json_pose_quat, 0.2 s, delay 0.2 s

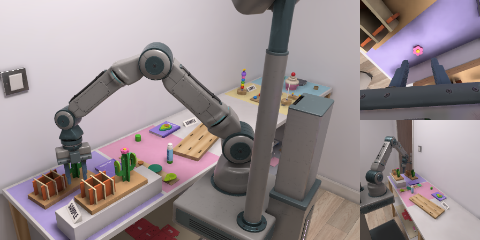R 502 326 100, -13 8 -99, -51 -86 0, 42. Base. Camera -350 940 831, 51 -74 -45, -82 -58 2
{"arm": {"position": [0.502, 0.326, 0.100], "rotation": [0.022, -0.961, 0.264, 0.075], "gripper": 0.042}, "base": [0.000, 0.000, 0.000]}

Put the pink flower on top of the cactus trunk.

{"arm": {"position": [0.490, 0.338, 0.045], "rotation": [0.037, -0.935, 0.338, 0.098]}}
